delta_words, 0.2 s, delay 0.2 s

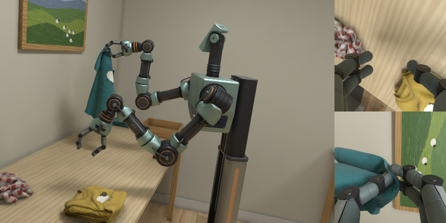R -338 47 1804, -98 21 6, -21 -98 0, 0, tips 0 -3 142, 12 7 145, -12 6 145. L -290 460 1287, -42 91 -4, 90 42 8, 51, tips 0 34 146, 12 -34 147, -12 -34 147. Base. Camera 646, 2 19 98, 99 -12 0

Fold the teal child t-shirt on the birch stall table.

R right 1 away 4 ccw 2t500518489i500483491m500483491 L right 0 close 1t500501500i500500500m500500500 B500500500
